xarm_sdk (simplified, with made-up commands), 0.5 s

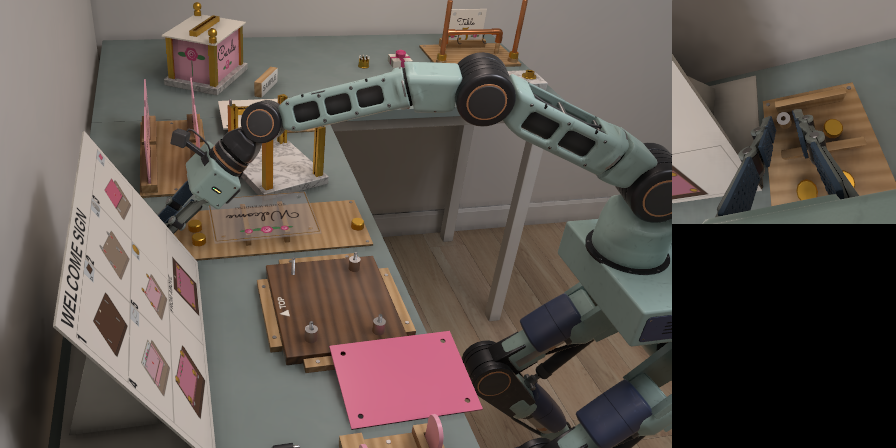R 875 -131 37, 68 3 -73, 6 -100 1, 29. Base. Camera 823 893 761, -21 -80 -57, -97 21 6
arm.set_servo_cartesian([874.9, -130.7, 37.1, 179.3, -43.3, 3.8])
arm.set_gripper_position(179)
base.move(0.0, 0.0, 0.0)

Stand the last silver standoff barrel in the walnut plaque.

arm.set_servo_cartesian([877.8, -130.9, 33.7, 179.2, -43.4, 3.7])
arm.set_gripper_position(49)
base.move(0.1, -0.1, 0.0)
